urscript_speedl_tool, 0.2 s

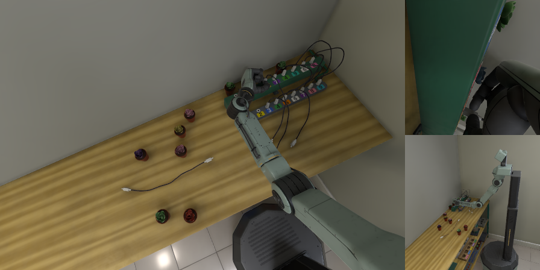R 206 764 564, 87 34 37, -40 2 92, 1, tips 20 41 129, 24 68 133, 8 54 76, -14 52 67. Base. Camera 840, -10 92 37, 99 11 0

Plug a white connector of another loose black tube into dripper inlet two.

speedl(in_tool([-0.016, -0.005, -0.034, 0.00, 0.00, 0.00]), a=5)
rq_move(241)
set_thumb([0.001, -0.023, -0.005])
set_index([-0.005, 0.027, -0.004])
set_middle([0.000, -0.002, 0.007])
set_ring([0.000, -0.002, 0.007])
set_base([0.000, 0.000, 0.00])
